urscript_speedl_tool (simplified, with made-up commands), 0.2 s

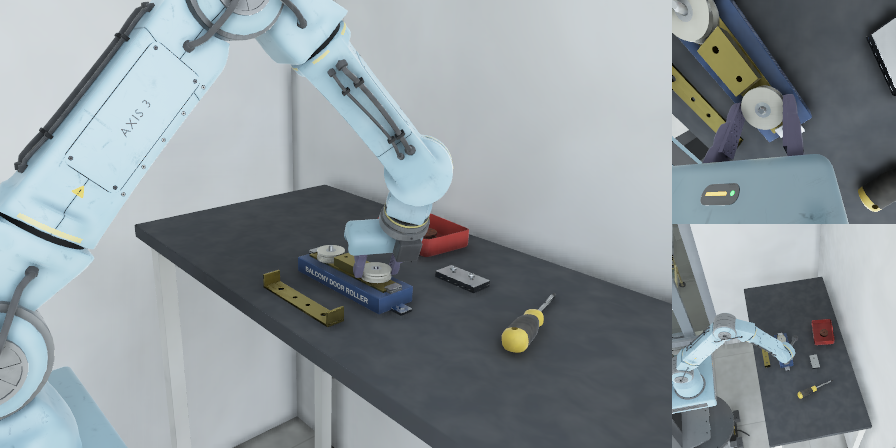R 86 361 834, -12 89 44, 97 1 24, 45. Base. Camera 412, 0 33 94, 100 -1 0

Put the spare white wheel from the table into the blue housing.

speedl(in_tool([-0.010, -0.001, 0.019, 0.00, 0.00, 0.00]), a=5)
rq_move(114)
set_base([0.000, 0.000, 0.00])
